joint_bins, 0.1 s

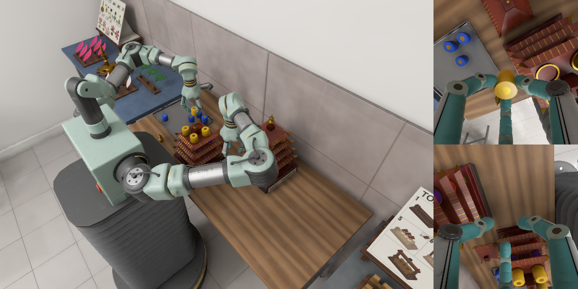R joints 108 45 -96 117 -112 109 81, 428 -198 248, 0 0 -100, -71 70 0, 41, tips 0 -29 146, 25 14 147, -25 14 147. L joints 103 35 -97 105 -114 106 -53, 482 153 220, 0 0 -100, 3 -100 0, 30, tips 0 23 145, 20 -11 145, -20 -11 146. Torso joints 355. Base. Camera -65 -787 1118, 39 56 -73, 78 -63 -6

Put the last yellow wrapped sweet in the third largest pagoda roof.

128 128 128 128 128 128 128 74 128 128 128 128 128 128 128 128 128 131 121 132 130 131 131 136 27 128 128 128 128 128 128 128 128 128 128 128 128 128
